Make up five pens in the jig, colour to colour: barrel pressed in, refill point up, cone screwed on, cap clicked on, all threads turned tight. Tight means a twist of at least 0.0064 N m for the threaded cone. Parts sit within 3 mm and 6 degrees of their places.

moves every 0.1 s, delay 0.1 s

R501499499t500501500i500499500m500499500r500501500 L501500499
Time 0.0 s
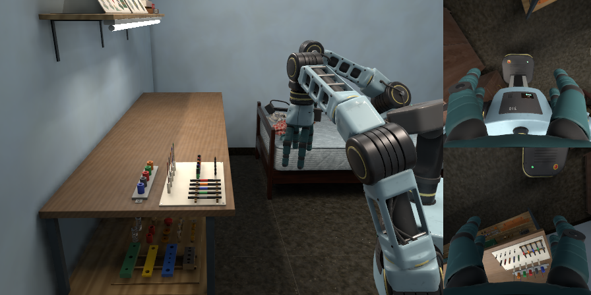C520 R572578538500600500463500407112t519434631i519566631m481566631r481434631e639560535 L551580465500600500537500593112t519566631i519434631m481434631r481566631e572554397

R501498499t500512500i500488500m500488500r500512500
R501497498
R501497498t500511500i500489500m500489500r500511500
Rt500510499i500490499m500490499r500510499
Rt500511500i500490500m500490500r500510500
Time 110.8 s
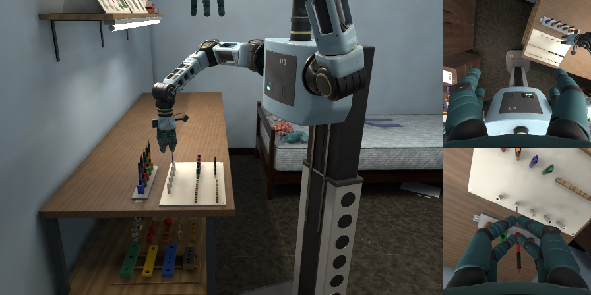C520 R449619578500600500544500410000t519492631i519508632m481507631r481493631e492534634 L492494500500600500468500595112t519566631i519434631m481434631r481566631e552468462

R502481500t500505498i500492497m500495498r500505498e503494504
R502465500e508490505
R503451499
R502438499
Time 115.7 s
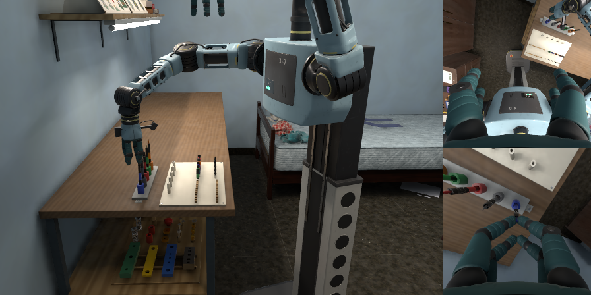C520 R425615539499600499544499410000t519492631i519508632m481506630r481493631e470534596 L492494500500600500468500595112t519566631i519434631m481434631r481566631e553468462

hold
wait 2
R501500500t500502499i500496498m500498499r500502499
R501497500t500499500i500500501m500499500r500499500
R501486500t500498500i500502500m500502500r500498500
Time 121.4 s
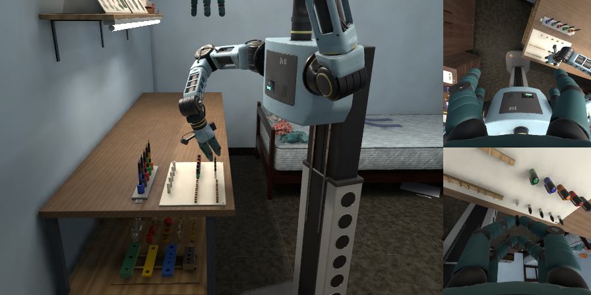C520 R489621571533592523442500581004t519491630i519510631m481507631r481495631e483538624 L492494500500600500468500595112t519566631i519434631m481434631r481566631e552468462

R427463469501430500500
R426464468501430500500
R425464466501431500500
R424467465501430501500
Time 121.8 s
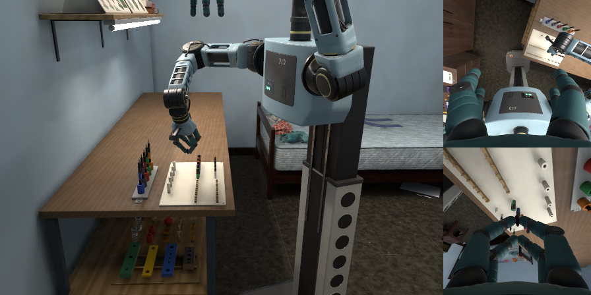C520 R466610562509592539402501521004t519491630i519510631m481507631r481495631e475532609 L492494500500600500468500595112t519566631i519434631m481434631r481566631e552468462

R423471463500430501500e490480471
R423479462500431501500e492484473
R424490461500433501500
R435503466500443501500
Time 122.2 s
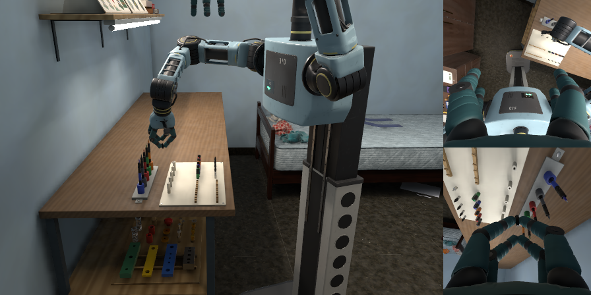C520 R442602551481592535413501451004t519491630i519510631m481507631r481495631e472527600 L492494500500600500468500595112t519566631i519434631m481434631r481566631e553468462

R454516476500459502500
R474520487500476502500
R489516494
R497509498499495501500
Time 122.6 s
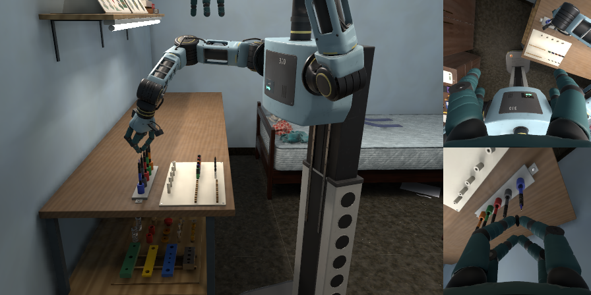C520 R427606543468591525441501419004t519491630i519510631m481507631r481495631e471529597 L492494500500600500468500595112t519566631i519434631m481434631r481566631e553468462

hold
hold
hold
hold
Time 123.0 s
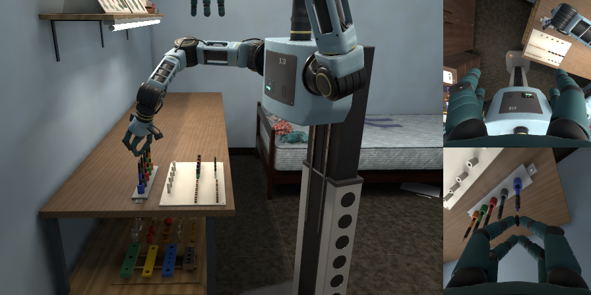C520 R427607543467591523443500418004t519491630i519510631m481507631r481495631e471529597 L492494500500600500468500595112t519566631i519434631m481434631r481566631e553468462

hold
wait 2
R502500500497500502500
R502501499495500503500
R503502499495500503500
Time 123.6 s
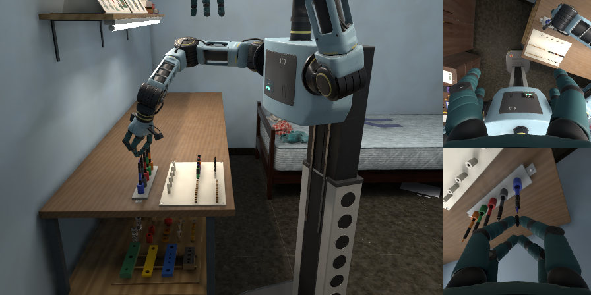C520 R427607543466591521443498418004t519491630i519510631m481507631r481495631e471529598 L492494500500600500468500595112t519566631i519434631m481434631r481566631e553468462

R502503499
R502506500
R501509500
R500511500
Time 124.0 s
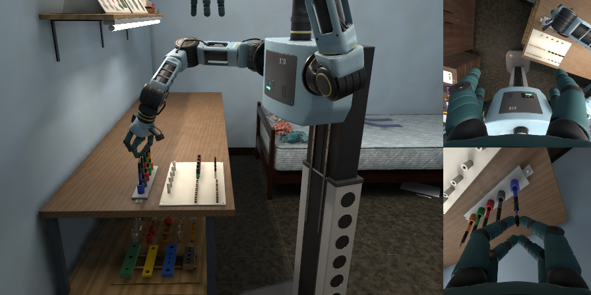C520 R427609543464591519443495418004t519491630i519510631m481507631r481495631e471530599 L492494500500600500468500595112t519566631i519434631m481434631r481566631e553468462

R500512500
R500511500
R501509500500502501500
R502506500500514501500
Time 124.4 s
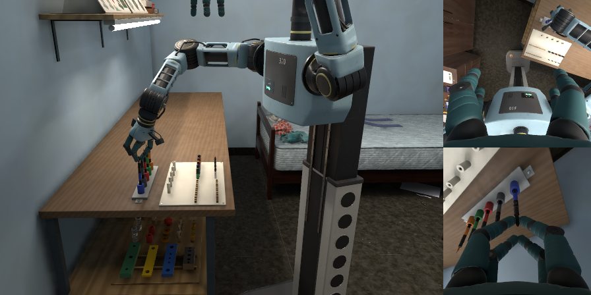C520 R427613543464591519443495418004t519491630i519510631m481507631r481495631e471532598 L492494500500600500468500595112t519566631i519434631m481434631r481566631e553468462

R504503501500529501500
R505500501499548500500
R506500501499563500500
R507500501499573500500
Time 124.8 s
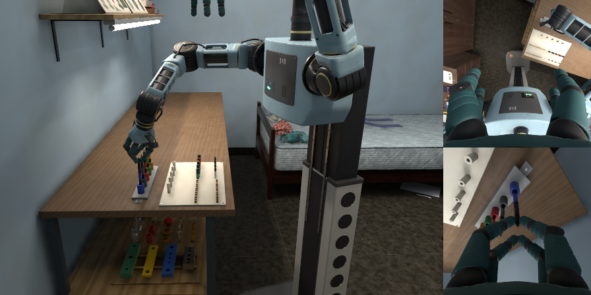C520 R428613544474592531416494447004t519491630i519510631m481507631r481495631e470534592 L492494500500600500468500595112t519566631i519434631m481434631r481566631e553468462

R508500500499577501500
R509500498500579501500
R509500497500579500500
R508500496499579500500
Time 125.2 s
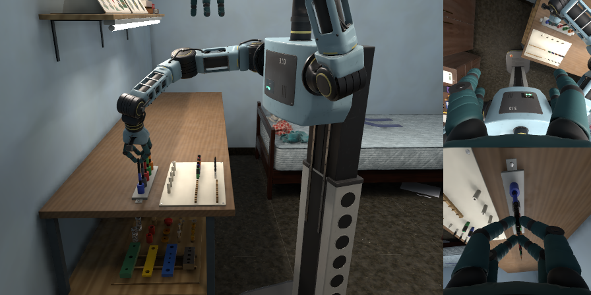C520 R430614544504592539404494526004t519491630i519510631m481507631r481495631e469539582 L492494500500600500468500595112t519566631i519434631m481434631r481566631e553468462

R507500495499579500500
R506500494499579500500
R504500494500579500500
R503500494500579500500
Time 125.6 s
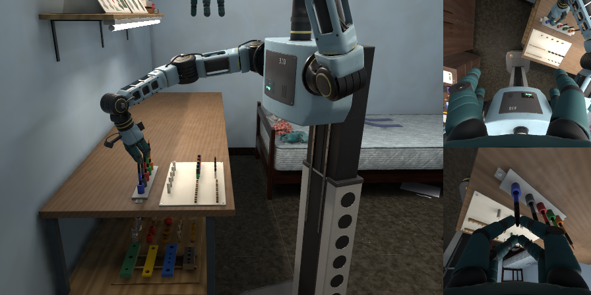C520 R432614542532592522454495589003t519491630i519510631m481507631r481495631e470543580 L492494500500600500468500595112t519566631i519434631m481434631r481566631e553468462

R501500494500580500500e501504527
R500500494499580500500
R498499494499580500500
R497499495499580500500
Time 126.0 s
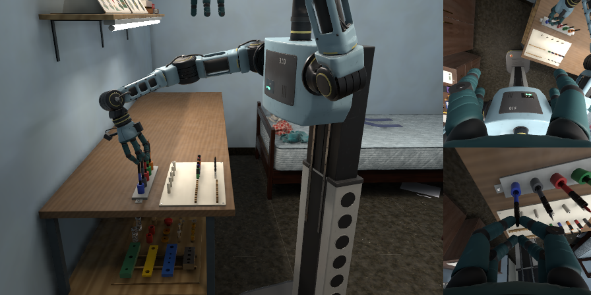C520 R432614539537593491535495593003t519491630i519510631m481507631r481495631e470544590 L492494500500600500468500595112t519566631i519434631m481434631r481566631e553468462

R496499496499580500500
R495499497498580500500
R495499498498580500500t500503499i500493497
R495499499498580500500
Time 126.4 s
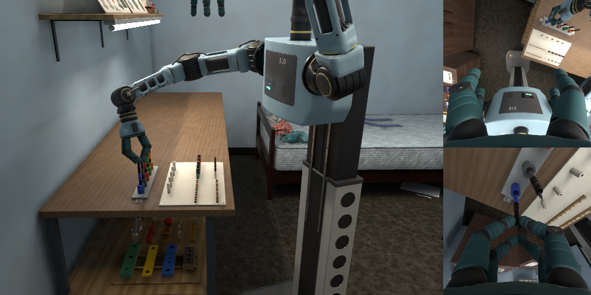C520 R430614537517593467593496536003t519491630i519510631m481507631r481495631e475544607 L492494500500600500468500595112t519566631i519434631m481434631r481566631e553468462

R496499500498580500500
R496499501497579501500e511487525
R497499502497579501500
R498499503497579501500
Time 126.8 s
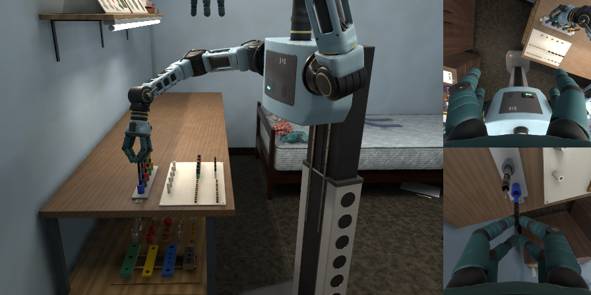C520 R427614538485592465589497455003t519490631i519510630m481507631r481495631e479540617 L492494500500600500468500595112t519566631i519434631m481434631r481566631e552468462

R499499504497578501500
R499499504497571501500
R499499503498560501500
R499499502498541501500
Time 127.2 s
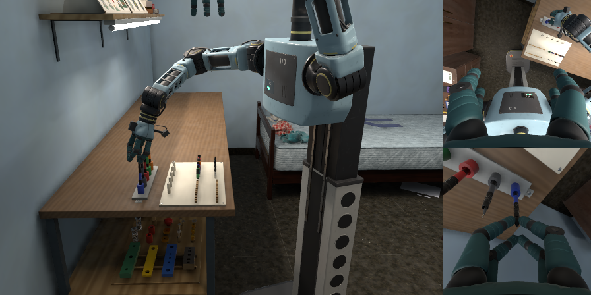C520 R426614540464592483534496406003t519490631i519510630m481507631r481495631e478540615 L492494500500600500468500595112t519566631i519434631m481434631r481566631e552468462

R500499501499524501500
hold
hold
hold
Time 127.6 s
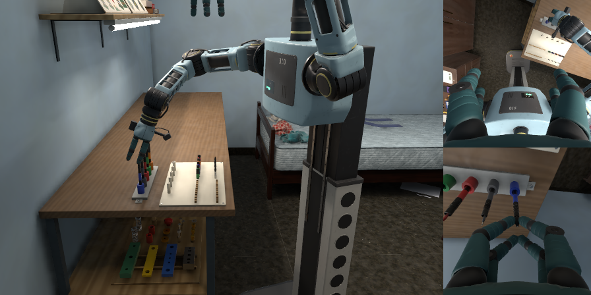C520 R426614540461591490514495401003t519490631i519510630m481507631r481495631e477541613 L492494500500600500468500595112t519566631i519434631m481434631r481566631e552468462

hold
R501499499500497500500t500503499i500496498m500496498r500505498
R501499499500492500500t500501500i500499500m500499500r500502500
R501499498500480500500t500499500i500501500m500501500r500499500e502494505
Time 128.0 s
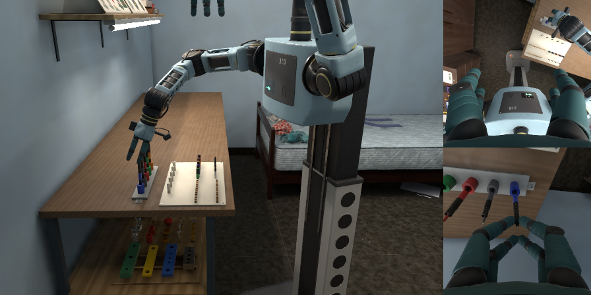C520 R426614540461591489516495401004t519490631i519510630m481508631r481495631e477541613 L492494500500600500468500595112t519566631i519434631m481434631r481566631e552468462

R502500496501466500500t500497500i500503500m500503500r500497500
R503500495501449500500t500495500i500505500m500505500r500495500
R504499494501435500500t500493500i500507500m500507500r500490500
R505499494500426500500t500496500i500504500m500506500
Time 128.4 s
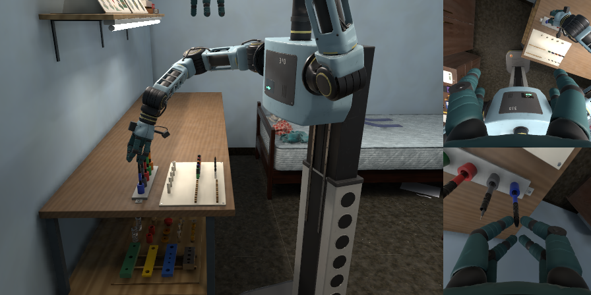C520 R427614539470592475557496418013t519485631i519515631m481512631r481490631e478539616 L492494500500600500468500595112t519566631i519434631m481434631r481566631e553468462

R505498494500422500500
R506498495500420500500
R507498495499419500500m500501500
R509498496499418500500
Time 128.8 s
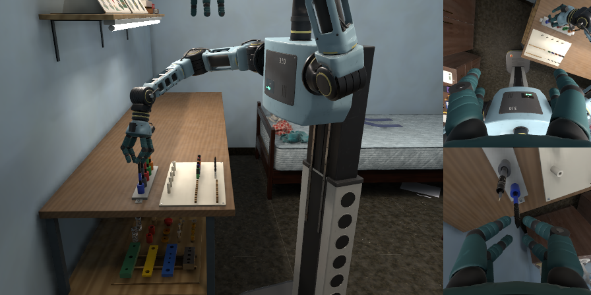C520 R428614538498593463599496485017t519483631i519517631m481516631r481484631e477541614 L492494500500600500468500595112t519566631i519434631m481434631r481566631e553468462

R510498498499418500500
R510498500499418500500
R509498502500418500500
R508498503500418499500
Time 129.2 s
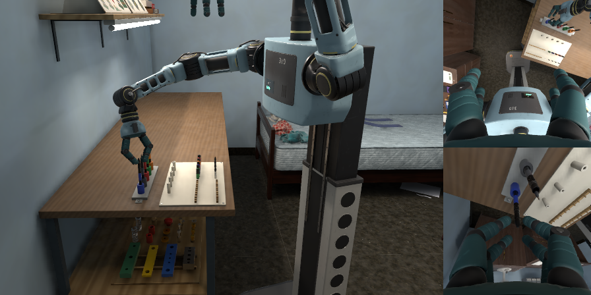C520 R431614538527593474576496565017t519483631i519517631m481516631r481484631e473544601 L492494500500600500468500595112t519566631i519434631m481434631r481566631e553468462

R507499505501418499500
R505499506501418499500
R504499507501419500500
R501498507501419500500
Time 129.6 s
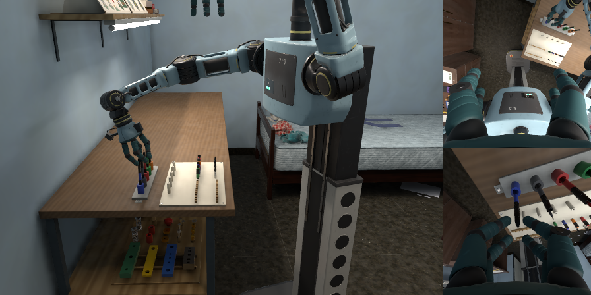C520 R433614540538592504501496600017t519483631i519517631m481516631r481484631e470544585 L492494500500600500468500595112t519566631i519434631m481434631r481566631e553468462

R500498508502419501500e497489476
R498498507502419501500
R497499506502419500500
R495499505502419500500
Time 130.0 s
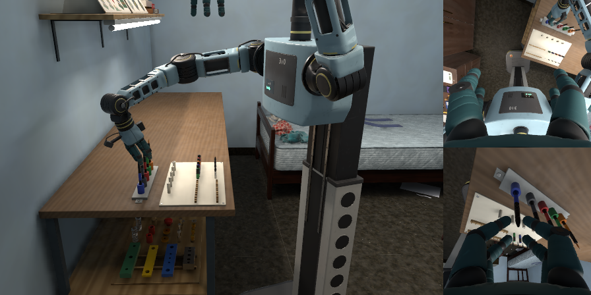C520 R432614543521592532426494567017t519483631i519517631m481516631r481484631e469541580 L492494500500600500468500595112t519566631i519434631m481434631r481566631e553468462

R494499504502419500500
R494499502502419500500
R494499501502419499500
R494499499501419499500
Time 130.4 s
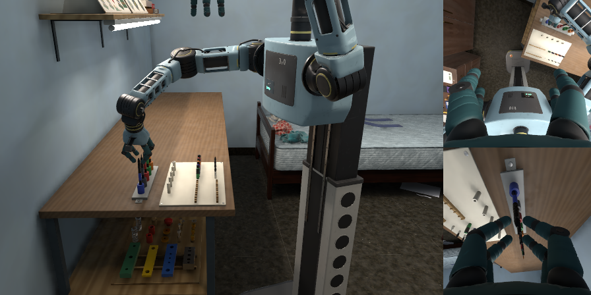C520 R429614544489592539401493487017t519483631i519517631m481516631r481484631e469536586 L492494500500600500468500595112t519566631i519434631m481434631r481566631e553468462

R495499497501421499500
R496499496501429500500
R498499496501440500500
R500499497501460500500
